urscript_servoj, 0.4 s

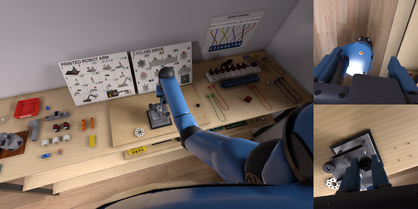R joints -3 25 77 0 -102 -165, 584 -194 1003, 0 0 -100, -22 -98 0, 24. L joints 86 -2 115 0 -113 0, 102 547 1013, 0 1 -100, 100 -8 0, 94. Torso joints 845. Base. Head -15 57. Camera 98 -19 1758, 53 -14 -84, -26 -97 0
servoj([-0.0451, 0.4328, 1.3517, -0.0030, -1.7836, -2.8782]) # right
rq_move(190) # right
servoj([1.5038, -0.0350, 2.0086, -0.0001, -1.9663, -0.0082]) # left
rq_move(0) # left
set_torso([0.845])
set_base([0.000, 0.000, 0.0000])
set_head([-0.2586, 0.9929])

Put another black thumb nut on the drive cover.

servoj([-0.0417, 0.4518, 1.3113, -0.0029, -1.7621, -2.8792]) # right
rq_move(254) # right
servoj([1.5038, -0.0358, 2.0101, 0.0000, -1.9666, -0.0082]) # left
set_base([0.000, 0.000, 0.0002])
